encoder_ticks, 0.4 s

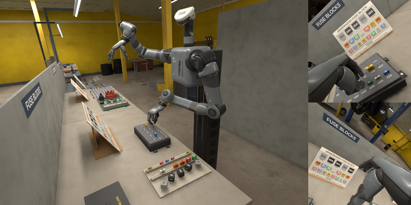R joints 71 71 -27 109 -104 101 -133, 505 -161 547, 0 0 -100, 100 0 0, 96, tips 17 -13 122, 29 106 123, 6 107 125, -18 107 121. L joints -13 17 -65 115 -46 -84 77, 335 12 104, 10 2 -99, -96 -24 -10, 11, tips 16 -33 123, 25 -61 124, 6 -61 125, -13 -42 59. Torso joints 803. Base. Camera 586 1027 626, -24 -91 -33, -96 28 -6
2850,2857,1739,3291,860,3194,532,96,17,-13,122,29,106,123,6,107,125,-18,107,121,1901,2239,1305,3361,1527,1094,2923,11,16,-33,123,25,-61,124,6,-61,125,-13,-42,59,803,0,0,2048

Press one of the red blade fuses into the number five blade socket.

2849,2858,1739,3291,860,3194,532,96,17,-13,122,29,106,124,6,107,125,-18,107,121,1846,2243,1426,3409,1517,1007,3009,13,17,-32,123,24,-62,125,6,-62,125,-13,-41,66,804,0,0,2048
